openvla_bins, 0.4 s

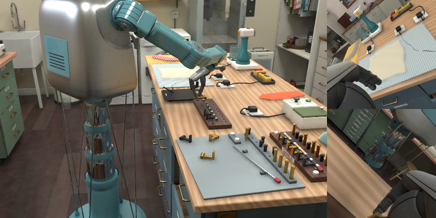R 169 -77 1680, 1 93 38, -99 6 -11, 0, tips 15 37 124, 16 54 126, 6 45 63. L -220 -371 2024, 0 93 38, -85 20 -48, 96, tips 15 12 123, 21 -106 124, 4 -106 125. Base. Camera 632, 0 -93 -37

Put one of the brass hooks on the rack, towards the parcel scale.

129 133 131 128 136 131 0 128 128 128 128 128 128 128 128 128 128 128 128 128 128 128 255 128 128 128 128 128 128 128 128 128 128 128 128
